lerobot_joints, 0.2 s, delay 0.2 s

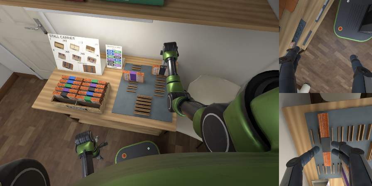R joints 13 27 74 -8 -62 -167, 678 -376 145, 0 0 -100, -91 42 0, 30, tips 0 -24 146, 12 23 146, -12 23 146. L joints 6 -30 110 0 -110 0, 223 236 -14, 17 2 -98, -98 -10 -17, 126, tips 0 75 145, 12 -74 147, -12 -74 147. Torso joints 718. Base. Head -15 62. Camera 95 -17 904, 45 -12 -89, -26 -97 0
{"right_j1.pos": 13.4, "right_j2.pos": 26.9, "right_j3.pos": 73.9, "right_j4.pos": -7.9, "right_j5.pos": -61.6, "right_j6.pos": -167.5, "right_grip.pos": 24, "right_thumb_x.pos": 0.0, "right_thumb_y.pos": -24.4, "right_thumb_z.pos": 146.0, "right_index_x.pos": 11.5, "right_index_y.pos": 22.7, "right_index_z.pos": 146.3, "right_middle_x.pos": -11.5, "right_middle_y.pos": 22.9, "right_middle_z.pos": 146.1, "left_j1.pos": 5.9, "left_j2.pos": -30.2, "left_j3.pos": 110.0, "left_j4.pos": -0.2, "left_j5.pos": -109.7, "left_j6.pos": -0.2, "left_grip.pos": 100, "left_thumb_x.pos": 0.0, "left_thumb_y.pos": 75.2, "left_thumb_z.pos": 145.4, "left_index_x.pos": 11.5, "left_index_y.pos": -74.1, "left_index_z.pos": 146.5, "left_middle_x.pos": -11.5, "left_middle_y.pos": -74.1, "left_middle_z.pos": 146.5, "t1.pos": 717.7, "forward.pos": 0.0, "left.pos": 0.0, "turn_left.pos": 0.0, "pan.pos": -15.1, "tilt.pos": 62.2}

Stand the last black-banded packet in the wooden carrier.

{"right_j1.pos": 13.2, "right_j2.pos": 26.4, "right_j3.pos": 70.0, "right_j4.pos": -8.8, "right_j5.pos": -57.0, "right_j6.pos": -166.6, "right_grip.pos": 24, "right_thumb_x.pos": 0.0, "right_thumb_y.pos": -24.5, "right_thumb_z.pos": 146.0, "right_index_x.pos": 11.5, "right_index_y.pos": 23.1, "right_index_z.pos": 146.2, "right_middle_x.pos": -11.5, "right_middle_y.pos": 23.0, "right_middle_z.pos": 146.1, "left_j1.pos": 5.9, "left_j2.pos": -30.2, "left_j3.pos": 110.0, "left_j4.pos": -0.2, "left_j5.pos": -109.7, "left_j6.pos": -0.2, "left_grip.pos": 100, "left_thumb_x.pos": 0.0, "left_thumb_y.pos": 75.2, "left_thumb_z.pos": 145.4, "left_index_x.pos": 11.5, "left_index_y.pos": -74.1, "left_index_z.pos": 146.5, "left_middle_x.pos": -11.5, "left_middle_y.pos": -74.1, "left_middle_z.pos": 146.5, "t1.pos": 717.7, "forward.pos": 0.0, "left.pos": -0.1, "turn_left.pos": 0.0, "pan.pos": -15.1, "tilt.pos": 62.2}
